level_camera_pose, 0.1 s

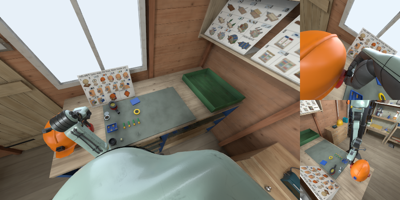R -424 599 292, -8 100 -2, -32 -1 95, 12, tips 19 34 148, 21 78 150, 8 53 90, -13 48 80. Base. Head -36 52. Camera 780, 0 78 62, 100 0 0
R394650323492600498468499595012t500500500i500500500m500500500r500500500 B500500500 E500500

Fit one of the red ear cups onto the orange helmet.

Rt501501500m500500499 E501500
